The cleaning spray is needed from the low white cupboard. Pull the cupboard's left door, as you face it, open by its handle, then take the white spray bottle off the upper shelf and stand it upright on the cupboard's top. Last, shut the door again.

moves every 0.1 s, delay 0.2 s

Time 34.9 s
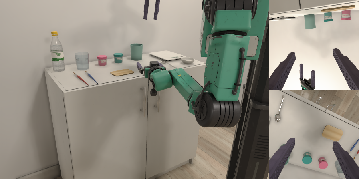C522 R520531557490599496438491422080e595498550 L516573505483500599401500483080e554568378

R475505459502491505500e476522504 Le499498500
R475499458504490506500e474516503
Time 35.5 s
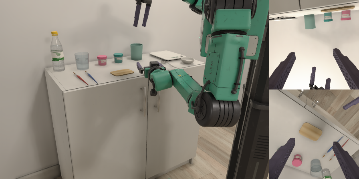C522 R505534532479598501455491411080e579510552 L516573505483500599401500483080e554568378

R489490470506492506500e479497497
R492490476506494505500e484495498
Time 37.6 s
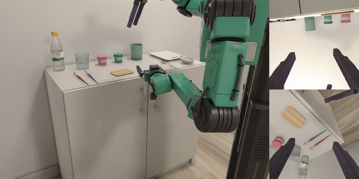C522 R498534513466594510472500404080e568513550 L516579505483500599401500483080e554574378

R501524499e502522500 L500525499e499521500
R501521499e500521500 L501522499e500521500
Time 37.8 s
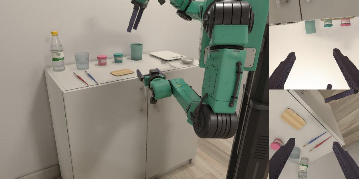C522 R498540513466594510472500404080e568518550 L516585505483500599401500483080e553578378

R501519499e499521500 L501519499e500521500
R501520499e499521500 L501520499e500521500
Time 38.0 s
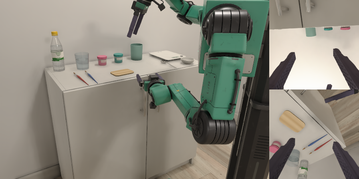C522 R498545513466594510472500404080e569523550 L516590505483500599401500483080e553583378

R500519499e499520500 L501519499e500521500
R500519499e499520500 L501519499e500521500
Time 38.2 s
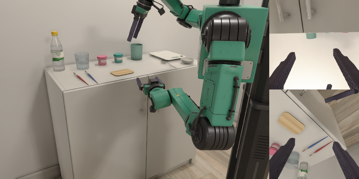C522 R498549513466594510472500404080e569528550 L516594505483500599401500483080e553587378

R501520499e499521500 L501521499e499521500
R501520499e499522500 L500520499e499521500
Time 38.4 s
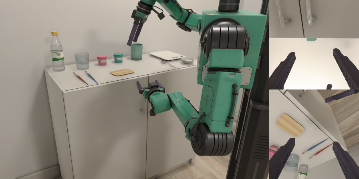C522 R498554513466594510472500404080e568532550 L516599505483500599401500483080e553592378

R501520499e499521500 L500520500e500521501
R501519499e499520500 L501519500e500521501
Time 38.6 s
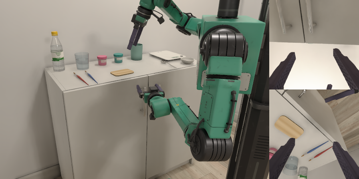C522 R498558513466594510472500404080e568537550 L516603505483500599401500483080e553596378

R501520499e499521500 L501519499e500521500
R501520499e499521500 L501520499e499521500
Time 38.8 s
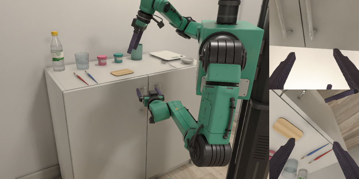C522 R498563513466594510472500404080e568541550 L516608505483500599401500483080e553601378

R501520499e499521500 L500521499e499521500
R500520499e499521500 L500520499e500521500
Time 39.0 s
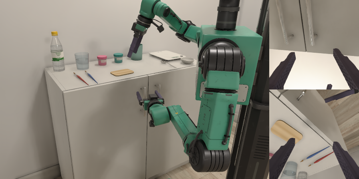C522 R498567513466594510472500404080e568546550 L516612505483500599401500483080e553605378

R500519499e499521500 L501519499e500521500
R501519499e499521500 L501520499e500521500
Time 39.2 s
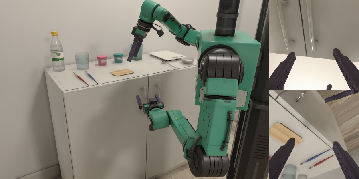C522 R498572513466594510472500404080e568550550 L516617505483500599401500483080e553610378

R501520499e500521500 L501520499e500521500
R501520499e500521500 L500519499e500521500
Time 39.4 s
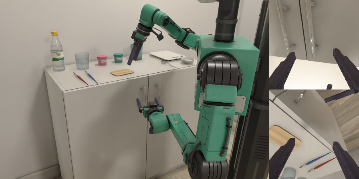C522 R498576513466594510472500404080e568555550 L516622505483500599401500483080e553615378

R501520499e500521500 L500520499e500521500
R501519499e499521500 L501520500e500521500
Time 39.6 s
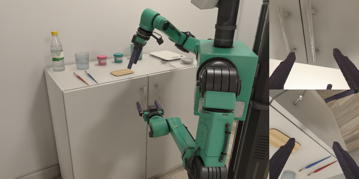C522 R498581513466594510472500404080e568559550 L516626505483500599401500483080e553619378

R501516499e497520499 L501516500e500521500
R500511499e497516499 L500511499e501518500
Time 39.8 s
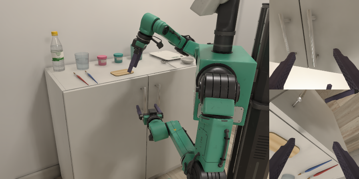C522 R498585513466594510472500404080e568564550 L516631505483500599401500483080e553624378

R500506499e498509500 L500506499e501510500
R501502499 Le500503500
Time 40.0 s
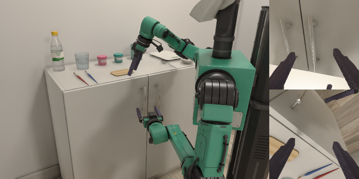C522 R498588513466594509472500404080e568568550 L516633505483500599401500483080e554628378

hold
hold
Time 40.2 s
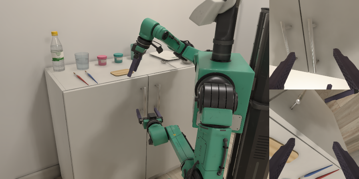C522 R498588513466594510472500404080e567568550 L516634505483500599401500483080e554629378

hold
L500500516500500500460
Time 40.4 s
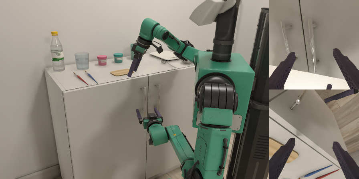C522 R498589513466594510472500404080e568568550 L516634505483500599401500483080e554629378

L499500532500500500460
L497499537499500501460
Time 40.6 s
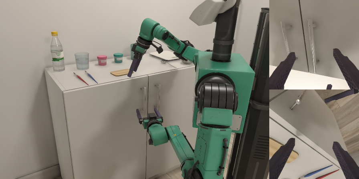C522 R498589513466594510472500404080e568568550 L516634508483500599401500483079e554629381

L496499533499500501487
L497499527500500500500
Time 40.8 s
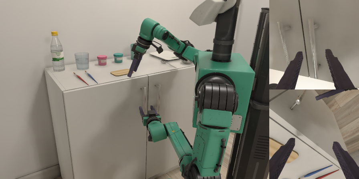C522 R498589513466594510472500404080e568568550 L515634516484500599401500484040e553630389

L498500520
L499499511
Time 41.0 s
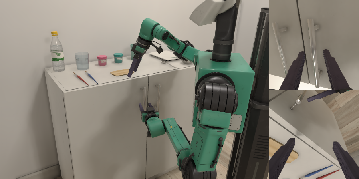C522 R498589513466594510472500404080e568568550 L514634522484500599401500484035e552630395

L500499503
hold
